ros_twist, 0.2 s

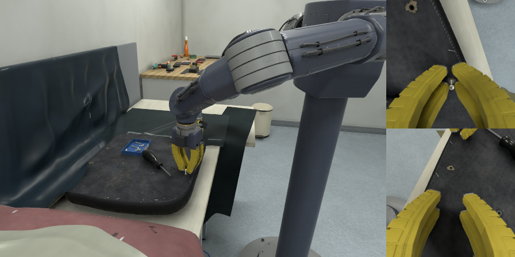R 522 3 95, 1 77 -64, 100 1 2, 31. L 537 192 88, -3 -4 -100, -85 52 1, 6. Camera 548 957 563, -3 -92 -39, -100 3 1

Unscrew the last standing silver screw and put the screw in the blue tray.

right_twist: {linear: {x: 0.000, y: 0.000, z: 0.000}, angular: {x: 0.00, y: 0.00, z: 0.00}}
right_gripper: {position: 0.030}
left_twist: {linear: {x: 0.031, y: -0.011, z: -0.004}, angular: {x: -0.03, y: -0.03, z: 2.20}}
left_gripper: {position: 0.000}
